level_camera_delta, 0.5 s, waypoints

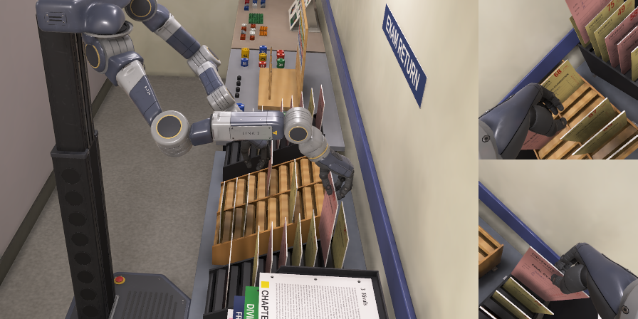R 270 865 1245, 0 100 1, 99 0 12, 0, tips 16 38 124, 21 52 126, 4 51 124, -13 49 122, -28 49 109. L 76 995 1565, 1 100 -1, -98 1 22, 14, tips 15 -32 125, 21 -62 126, 4 -61 125, -12 -62 121, -27 -64 109. Base. Camera 2014, 2 53 85, 100 -3 0

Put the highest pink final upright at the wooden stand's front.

R510490590499507501500t501509497i499493498m500499500r501498499l500500500 L560470600501500500501t500500500i500501500m500501500r500500500l499500500 B500500500
